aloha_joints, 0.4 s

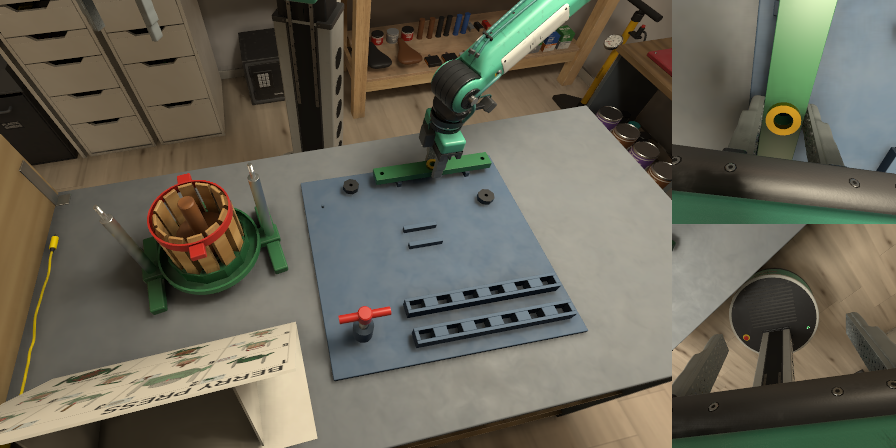R joints 93 42 -80 131 -80 98 -90, 402 -134 330, 0 0 -100, 0 -100 0, 110. L joints 81 94 -124 130 60 -58 -17, 289 445 42, -1 -1 -100, 88 47 -1, 36. Torso joints 758. Base. Camera 922 426 684, -53 -18 -83, -30 95 -2
[1.411, 1.636, -2.169, 2.265, 1.044, -1.007, -0.301, 0.33, 1.622, 0.730, -1.395, 2.290, -1.403, 1.703, -1.566, 1.00, 0.758, 0.000, 0.000, 0.000]

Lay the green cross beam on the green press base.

[1.471, 1.630, -2.032, 2.396, 1.148, -1.197, -0.231, 0.23, 1.621, 0.731, -1.395, 2.290, -1.404, 1.703, -1.569, 1.00, 0.758, 0.000, 0.000, 0.000]
